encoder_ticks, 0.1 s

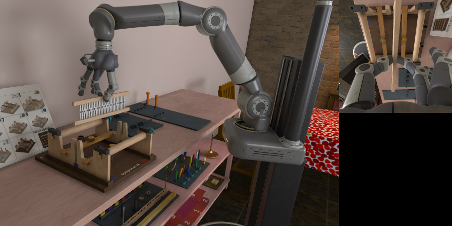R joints -10 31 5 69 -32 96 17, 671 144 271, 0 -1 -100, 85 -52 0, 4, tips 0 -17 175, 30 95 176, 0 11 177, -30 94 176. Torso joints 720. Base. Camera 374 1137 543, 4 -95 -30, -99 -6 9
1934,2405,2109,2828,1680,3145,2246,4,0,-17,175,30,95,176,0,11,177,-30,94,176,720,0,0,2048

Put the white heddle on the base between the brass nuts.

1928,2414,2122,2849,1694,3103,2237,0,0,9,162,30,95,176,0,-29,152,-30,94,176,720,0,0,2048
